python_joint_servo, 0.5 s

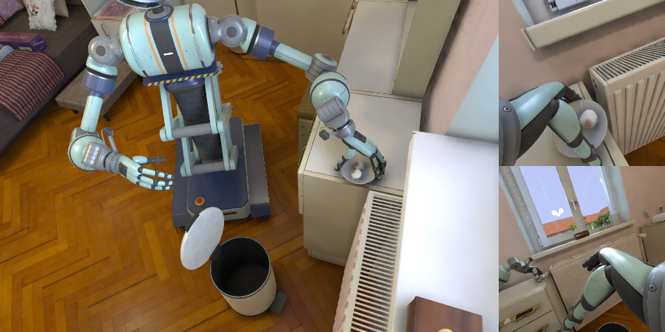R joints 39 31 -30 109 -98 51 -150, 529 -15 852, -18 85 -50, 88 37 30, 96, tips 15 -12 123, 21 106 124, 4 106 125, -13 107 122. L joints 26 60 -10 98 29 -86 77, 565 561 744, 27 -7 -96, -42 -91 -5, 96, tips 15 19 121, 21 -106 124, 4 -104 125, -12 -101 121. Torso joints 181. Camera 1115 298 1600, -59 -7 -80, 7 99 -14
right.servo_j([0.680, 0.540, -0.516, 1.911, -1.704, 0.886, -2.614])
right.gripper.move(0.096)
right.move_thumb(0.015, -0.012, 0.123)
right.move_index(0.021, 0.106, 0.124)
right.move_middle(0.004, 0.106, 0.125)
right.move_ring(-0.013, 0.107, 0.122)
left.servo_j([0.461, 1.048, -0.175, 1.706, 0.504, -1.498, 1.353])
left.gripper.move(0.096)
left.move_thumb(0.015, 0.019, 0.121)
left.move_index(0.021, -0.106, 0.124)
left.move_middle(0.004, -0.104, 0.125)
left.move_ring(-0.012, -0.101, 0.121)
torso.move(0.181)

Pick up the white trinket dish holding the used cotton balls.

left.servo_j([0.492, 1.051, -0.175, 1.712, 0.513, -1.528, 1.340])
left.gripper.move(0.090)
left.move_thumb(0.015, 0.011, 0.123)
left.move_index(0.021, -0.101, 0.126)
left.move_middle(0.004, -0.101, 0.126)
left.move_ring(-0.012, -0.098, 0.122)
